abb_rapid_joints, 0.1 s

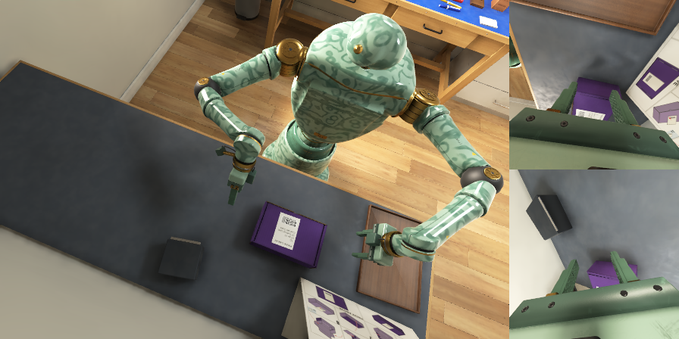R joints 87 48 -63 109 94 -107 -3, 606 -232 955, 52 4 -85, -86 0 -52, 60. L joints 119 38 -106 78 144 -93 -26, 604 203 956, 0 -27 -96, 100 1 0, 60. Torso joints 222. Base. Camera 848 -160 1780, -39 -5 -92, -36 93 10
T_ROB_R: MoveAbsJ [87.2,48.1,-62.6,109.1,93.7,-106.7,-2.7], vmax, fine, tool0;
T_ROB_R: g_MoveTo 59.5;
T_ROB_L: MoveAbsJ [119.4,38.2,-105.7,77.9,143.6,-92.5,-25.8], vmax, fine, tool0;
T_ROB_L: g_MoveTo 60.0;
Set_torso [221.8];
Set_base [0.0,0.0,0.0];

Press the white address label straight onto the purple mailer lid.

T_ROB_R: MoveAbsJ [87.3,48.0,-62.7,109.1,93.7,-106.8,-2.6], vmax, fine, tool0;
T_ROB_L: MoveAbsJ [119.4,38.1,-105.8,77.6,143.6,-93.2,-25.8], vmax, fine, tool0;
